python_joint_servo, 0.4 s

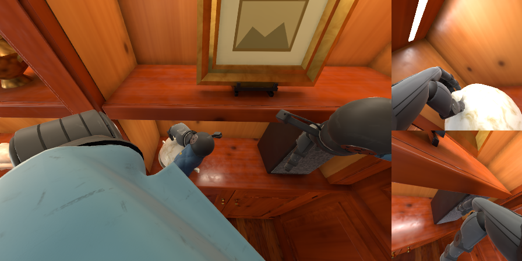R joints 107 14 -98 116 -114 88 -77, 432 21 359, 0 0 -100, 100 0 0, 96, tips 17 -13 122, 29 106 123, 6 107 125, -18 107 121. L joints -7 3 -10 141 -65 -116 55, 289 385 219, 3 33 -94, -10 -94 -33, 28, tips 17 -27 123, 26 -70 125, 6 -74 124, -14 -66 121. Torso joints 568. Camera 85 71 673, 47 49 -73, 73 -69 0
right.servo_j([1.867, 0.248, -1.705, 2.017, -1.993, 1.528, -1.337])
right.gripper.move(0.096)
right.move_thumb(0.017, -0.013, 0.122)
right.move_index(0.029, 0.106, 0.123)
right.move_middle(0.006, 0.107, 0.125)
right.move_ring(-0.018, 0.107, 0.121)
left.servo_j([-0.122, 0.060, -0.179, 2.459, -1.139, -2.023, 0.958])
left.gripper.move(0.028)
left.move_thumb(0.017, -0.027, 0.123)
left.move_index(0.026, -0.070, 0.125)
left.move_middle(0.006, -0.074, 0.124)
left.move_ring(-0.014, -0.066, 0.121)
torso.move(0.568)

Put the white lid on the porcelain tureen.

left.servo_j([-0.143, 0.051, -0.156, 2.468, -1.162, -2.024, 0.966])
left.gripper.move(0.014)
left.move_thumb(0.022, -0.060, 0.109)
left.move_index(0.024, -0.047, 0.118)
left.move_middle(0.006, -0.062, 0.121)
left.move_ring(-0.014, -0.066, 0.120)
